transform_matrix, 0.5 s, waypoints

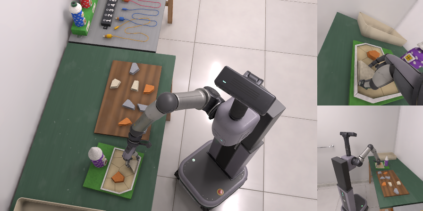R 514 -194 953, -2 35 -94, 100 5 0, 28, tips 12 11 105, 12 67 105, 5 38 53, -8 36 47. Base. Camera 700 300 2614, -26 -37 -89, -80 60 -1
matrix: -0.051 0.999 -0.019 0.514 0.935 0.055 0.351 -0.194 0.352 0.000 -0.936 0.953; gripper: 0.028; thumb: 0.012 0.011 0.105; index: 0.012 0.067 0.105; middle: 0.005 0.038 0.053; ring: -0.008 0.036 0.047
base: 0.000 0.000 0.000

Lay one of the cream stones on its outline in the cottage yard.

matrix: -0.052 0.999 -0.018 0.513 0.935 0.055 0.350 -0.193 0.351 0.001 -0.936 0.947; gripper: 0.014; thumb: 0.012 0.019 0.103; index: 0.013 0.058 0.104
base: 0.000 0.000 0.001
